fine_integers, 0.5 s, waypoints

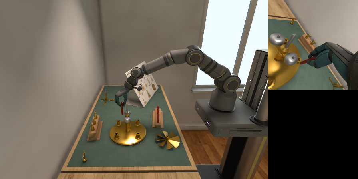R 661 0 951, -1 0 -100, 97 24 -1, 4, tips 14 29 104, 20 46 105, 4 45 106. Base. Camera 574 823 1414, 1 -92 -40, -100 -1 -1
66077,-22,95122,-19297,-24743,78,371,1367,2924,10419,2036,4560,10507,445,4550,10551,0,0,0

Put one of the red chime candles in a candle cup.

68589,1465,92968,-19087,-24934,-70,0,1374,3774,10140,1942,4206,10383,494,3989,10299,9,-8,0
